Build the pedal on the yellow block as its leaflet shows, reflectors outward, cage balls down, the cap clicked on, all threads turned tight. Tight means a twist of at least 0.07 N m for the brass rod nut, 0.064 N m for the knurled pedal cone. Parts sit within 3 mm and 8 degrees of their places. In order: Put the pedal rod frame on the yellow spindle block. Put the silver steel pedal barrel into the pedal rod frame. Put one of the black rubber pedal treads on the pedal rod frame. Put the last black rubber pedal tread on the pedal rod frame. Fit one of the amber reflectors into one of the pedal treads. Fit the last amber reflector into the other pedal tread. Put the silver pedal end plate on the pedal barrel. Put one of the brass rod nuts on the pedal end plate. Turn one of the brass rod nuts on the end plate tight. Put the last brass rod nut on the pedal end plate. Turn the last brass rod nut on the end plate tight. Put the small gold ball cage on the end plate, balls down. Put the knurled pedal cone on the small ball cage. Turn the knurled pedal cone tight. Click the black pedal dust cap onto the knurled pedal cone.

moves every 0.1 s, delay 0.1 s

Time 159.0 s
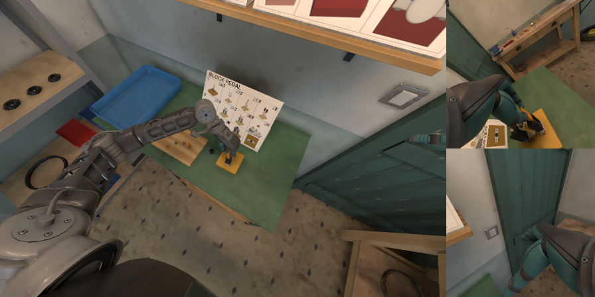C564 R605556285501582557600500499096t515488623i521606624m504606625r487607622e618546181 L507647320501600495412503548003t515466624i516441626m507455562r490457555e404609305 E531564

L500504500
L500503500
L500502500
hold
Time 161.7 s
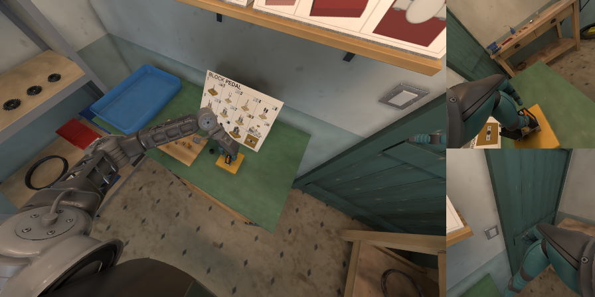C564 R605556285501582557600500499096t515488623i521606624m504606625r487607622e618546181 L507657320501600495412503548015t515474624i515432626m507457572r490459566e405612303 E531564

Lm500500502
L500497500m499500502
L499484500
L497472502500498500500
L485474508500488500500
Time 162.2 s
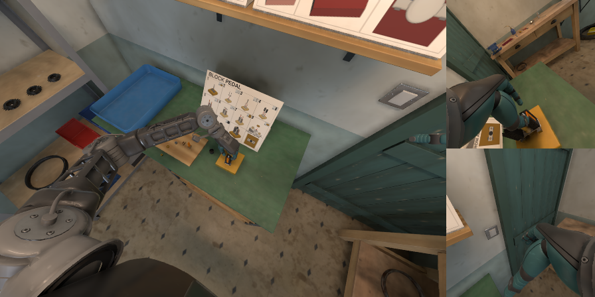C564 R605556285501582557600500499096t515488623i521606624m504606625r487607622e618546181 L506652320501600495412503548015t515474624i515432626m506457574r490459566e404612304 E531564

L473484514500478501500
L464497517500472501500
L464505519500470501500
L464508519501470501500
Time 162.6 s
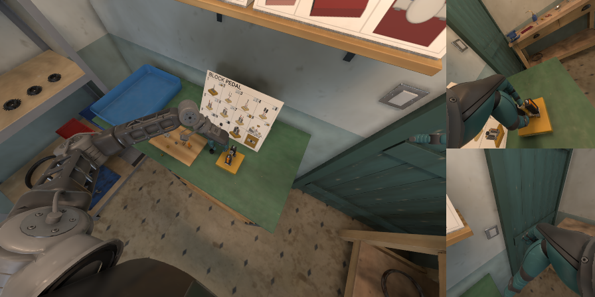C564 R605556285500582557600500499096t515488623i521606624m504606625r487607622e618546181 L493648328501600496401502510015t515474624i515432626m506457574r490459566e386602299 E531564

L464509519501470501500
L463509519501470501500
L464509519501470500500
L464509519501470500500
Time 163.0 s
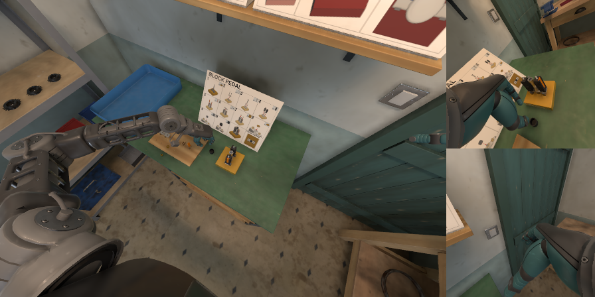C564 R605556285500582557600500499096t515488623i521606624m504606625r487607622e618546181 L477652336502600498406501465015t515474624i515432626m506457574r490459566e372589293 E531564

L464509519500470501500
L464508519500470501500
L465510519501471501500
L470515516501475501500
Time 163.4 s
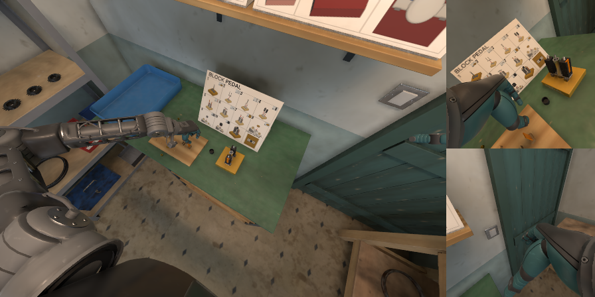C564 R605556285500582557600500499096t515488623i521606624m504606625r487607622e618546181 L461656345501600500431500428015t515474624i515432626m506457574r490459566e367576290 E531564

L476521513500479501500
L486525507500487501500
L495524503
L499515501500499500500e502510500
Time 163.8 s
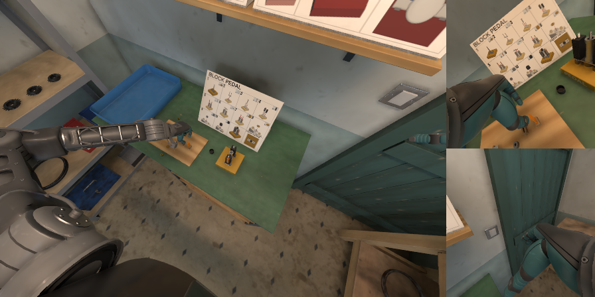C564 R605556285500582557600500499096t515488623i521606624m504606625r487607622e618546181 L454665349500600500446500416015t515474624i515432626m506457574r490459566e367581289 E531564

hold
hold
hold
hold
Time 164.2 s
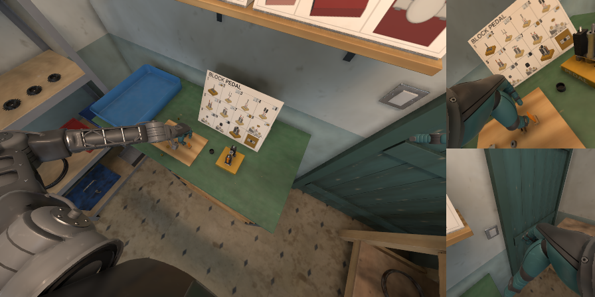C564 R605556285501582557600500499096t515488623i521606624m504606625r487607622e618546181 L454666349500600500447500415015t515474624i515432626m506457574r490459566e367581289 E531564

hold
L500507500501499500500
L500514499
L500517498
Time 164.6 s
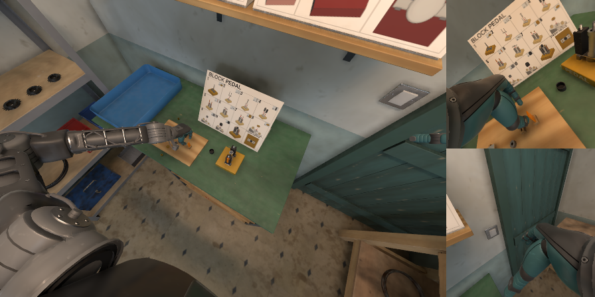C564 R605556285501582557600500499096t515488623i521606624m504606625r487607622e618546181 L454669349500600501447501415015t515474624i515432626m506457574r490459566e367583289 E531564

L500515500
L500509500
L500503500
hold
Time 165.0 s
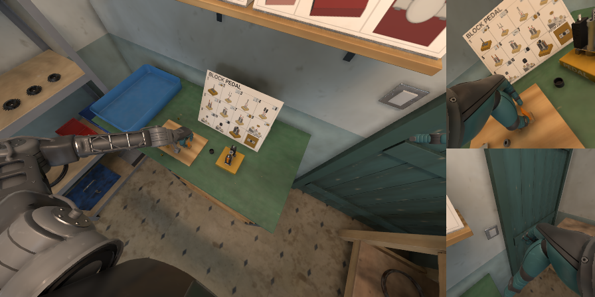C564 R605556285501582557600500499096t515488623i521606624m504606625r487607622e618546181 L454674348500600501447501415015t515474624i515432626m506457574r490459566e368587288 E531564

hold
Lt500495500i500506500
hold
Li500507499
Lt500496500i501507500
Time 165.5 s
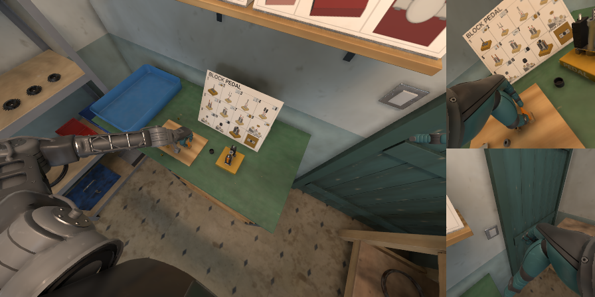C564 R605556285501582557600500499096t515488623i521606624m504606625r487607622e618546181 L454674348500600501447501415008t515470624i515437626m506457574r490459566e368587288 E531564

hold
Lt500496500i501505500
Lt500498499
Lt501494498i501507497m500500498r500500499
Lt501492497i501509496m501500497r500500497
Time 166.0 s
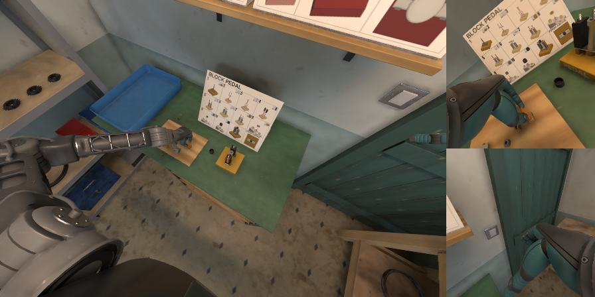C564 R605556285501582557600500499096t515488623i521606624m504606625r487607622e618546181 L454674349500600501447501415004t515468624i516442626m506457574r490459566e368587288 E531564

Lt501491498i501508497
Lt501490498i501508498m500500497r500500497
Lm500500497r500500497
Li501509497m500500497
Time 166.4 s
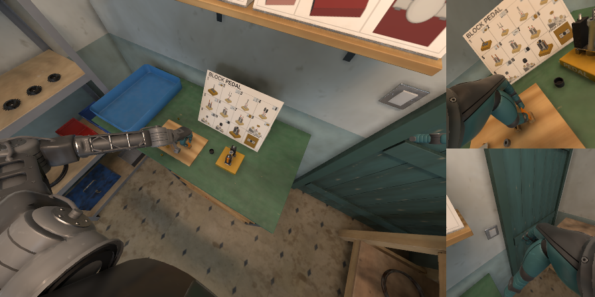C564 R605556285501582557600500499096t515488623i521606624m504606625r487607622e618546181 L454674348500600501447501415003t515467624i516442626m506457570r490459562e368587288 E531564

L500497500m500500497r500500497
L500485500
L503471499500502500500t501491497m500500497r500499497
L515464497500510500500
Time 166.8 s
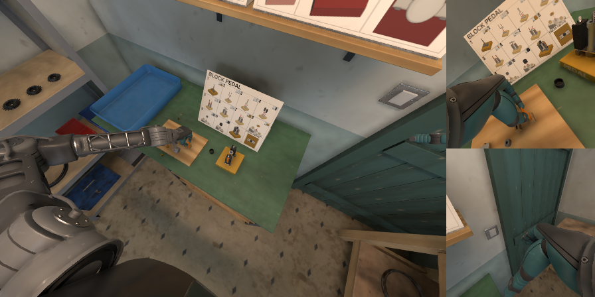C564 R605556285501582557600500499096t515488623i521606624m504606625r487607622e618546181 L454671348500600501447501415003t515468624i516442626m506456567r490459559e368585289 E531564

L528464495500519500500m500500497r500499498
L537470493500526500500
L540477492499529500500
L541480492499529500500m500499499r500499499
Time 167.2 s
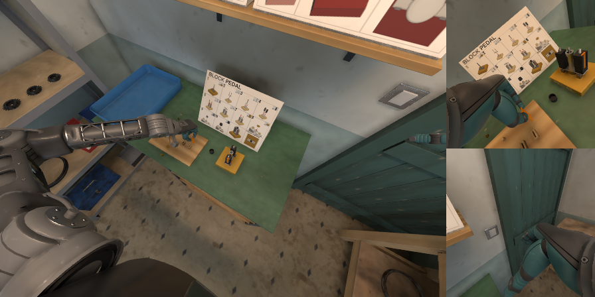C564 R605556285501582557600500499096t515488623i521606624m504606625r487607622e618546181 L467655346500600501424500435003t515468624i516443626m507456564r490458556e370585292 E531564

L542480492499529500500
L542481492499530500500
L542480492500530500500
L542480492500530500500
